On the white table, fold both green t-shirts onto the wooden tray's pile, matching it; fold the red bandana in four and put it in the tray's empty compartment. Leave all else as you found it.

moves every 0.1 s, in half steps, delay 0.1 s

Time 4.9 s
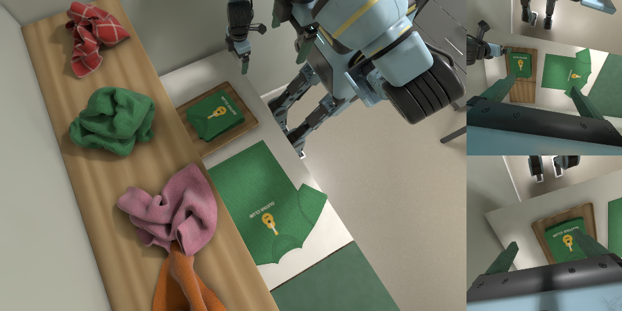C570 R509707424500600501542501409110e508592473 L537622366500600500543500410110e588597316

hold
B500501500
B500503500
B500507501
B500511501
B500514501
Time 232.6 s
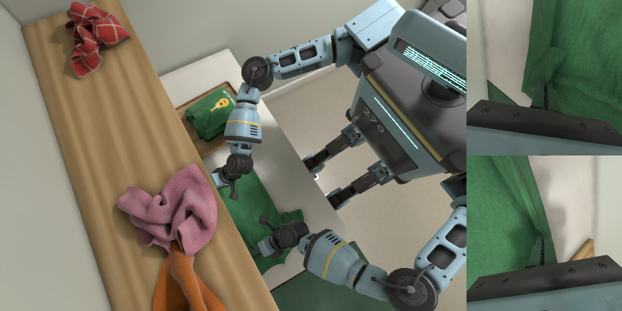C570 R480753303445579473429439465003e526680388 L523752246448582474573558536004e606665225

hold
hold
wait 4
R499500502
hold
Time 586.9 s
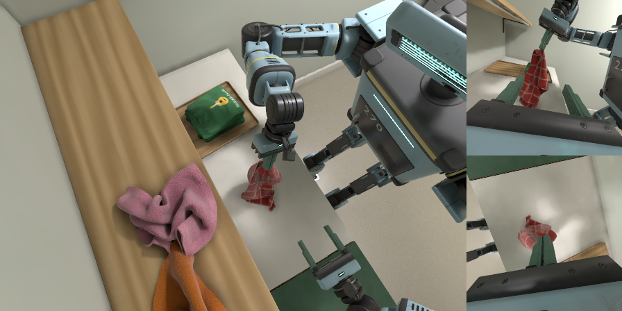C570 R529681308491593463411476462002e523656399 L560690260453507588588500547078e649642201

R496442518493498501500 L489498519
R496440518493498501500 L486496520503500504500
R496440518492500503500 L486498524504500502500
R496440518492500503500 L486500524504500502500
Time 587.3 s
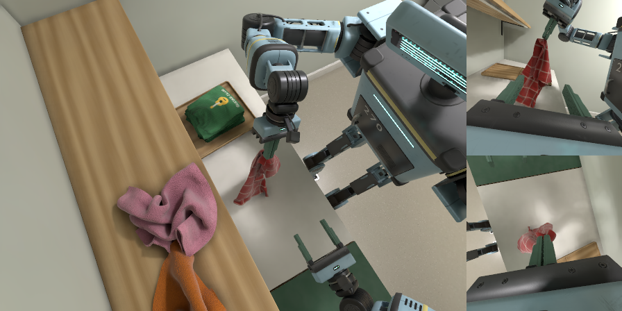C570 R529668311490590458411473463002e523651403 L558690265454504589589500546078e645643201

R495440515493498501500 L485498528
R495440515493498501500 L485498528504502502500
R494438517492498503500 L484496530
R496442518492498503500 L484500530502500501500
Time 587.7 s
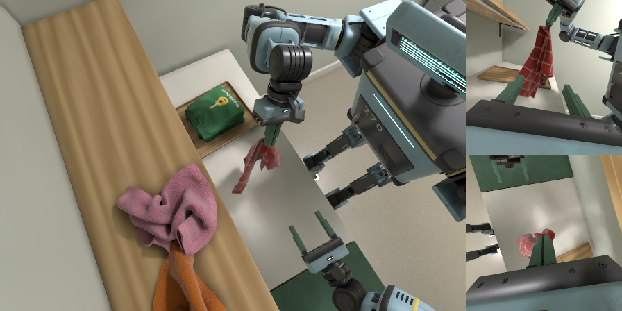C570 R528655315489588453412469464002e523646407 L554689270455502589589500545078e640645202

R498454514493498501500 L485498526502500501500
R498470510 L491498518502500501500
R498486504 L497500507502500501500
L499500502
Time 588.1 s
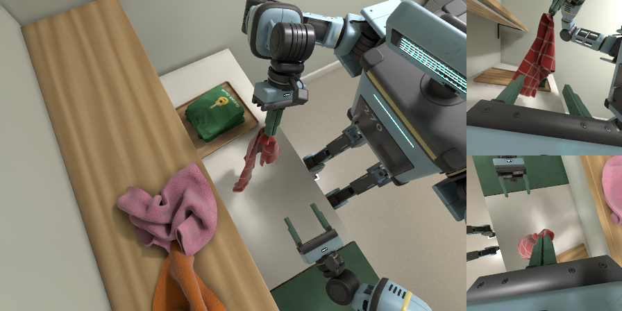C570 R527647318489586449413467464002e524643409 L552689276455500589589500545078e636646203

hold
R500500500
hold
hold
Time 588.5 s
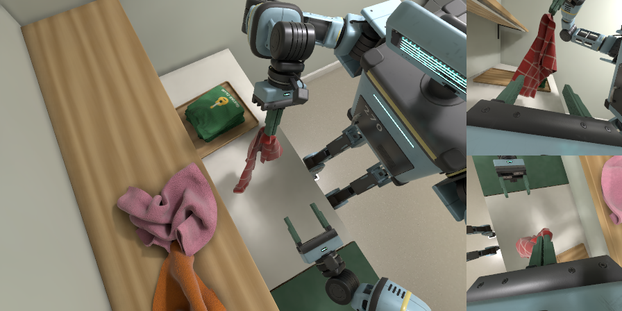C570 R527647318489586450413467464002e524642409 L552689276455500589589500545078e636646203

hold
hold
hold
hold
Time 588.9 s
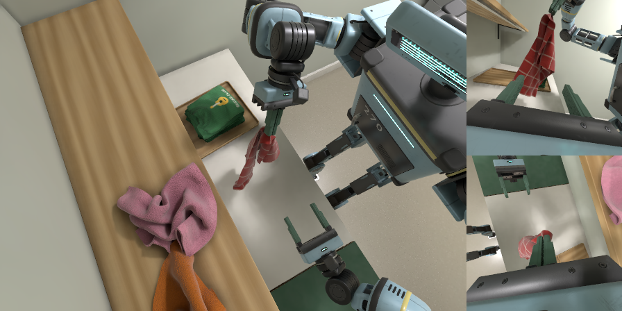C570 R527647318489586450413467464002e524642409 L552689276455500589589500545078e636646203

hold
hold
hold
hold
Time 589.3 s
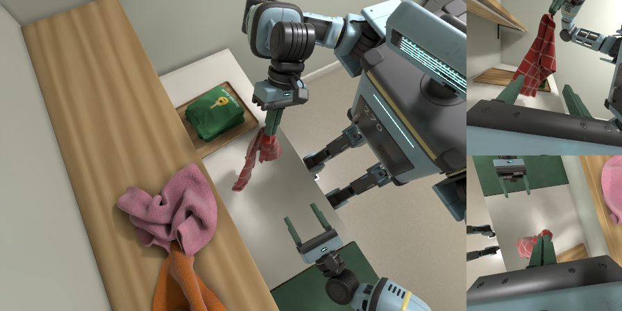C570 R527647318489586450413467464002e524642409 L552689276455500589589500545078e636646203

hold
hold
hold
hold
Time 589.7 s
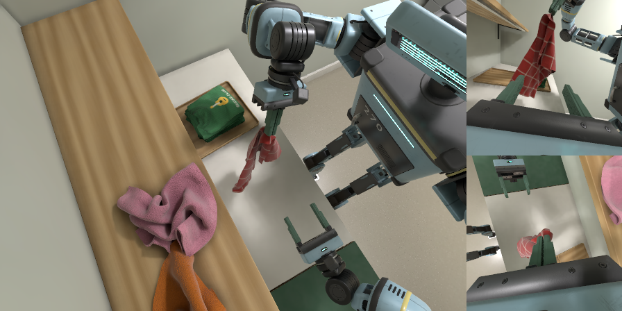C570 R527647318489586450413467464002e524642409 L552689276455500589589500545078e636646203

hold
hold
hold
hold
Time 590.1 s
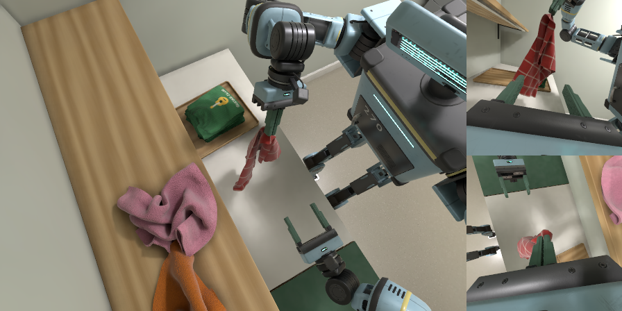C570 R527647318489586450413467464002e524642409 L552689276455500589589500545078e636646203

hold
R491500509 L501502498500500500483
R484502521 L503506495498500499500
R475504530499500497500e504506533 L503510493498498499500
